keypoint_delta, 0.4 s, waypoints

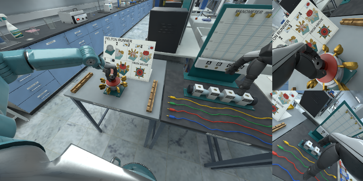R 354 221 251, 0 100 0, 34 0 94, 96, tips 15 -12 123, 21 106 124, 4 106 125. L -159 401 484, -2 100 -1, -45 -1 -89, 40, tips 15 -19 125, 21 -74 125, 4 -74 125. Base. Camera 1368, 0 74 68, 100 0 0

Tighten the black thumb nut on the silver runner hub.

R500500500t500500500 L499499502550501502455500498t500500500i500500500m500501500 B500500500
